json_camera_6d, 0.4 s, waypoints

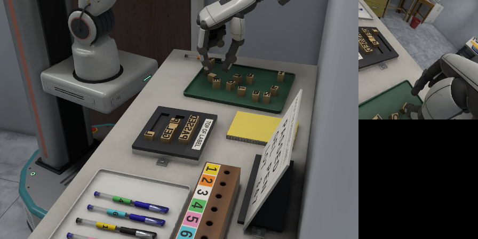R 95 -147 1161, -6 85 53, -99 1 -13, 8, tips 29 42 177, 30 86 178, 7 57 90, -14 54 83, -30 54 78. Camera 598, -2 -83 -55
{"arm": {"position": [0.095, -0.147, 1.161], "rotation": [0.110, 0.533, -0.839, -0.992, 0.006, -0.126], "gripper": 0.008, "thumb": [0.029, 0.042, 0.177], "index": [0.030, 0.086, 0.178], "middle": [0.007, 0.057, 0.090], "ring": [-0.014, 0.054, 0.083], "little": [-0.030, 0.054, 0.078]}}

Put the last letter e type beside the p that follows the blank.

{"arm": {"position": [0.100, -0.142, 1.175], "rotation": [-0.054, 0.560, -0.827, -0.997, -0.082, 0.010], "gripper": 0.008, "thumb": [0.030, 0.042, 0.177], "index": [0.030, 0.086, 0.179], "middle": [0.007, 0.057, 0.090], "ring": [-0.014, 0.054, 0.083], "little": [-0.030, 0.054, 0.078]}}
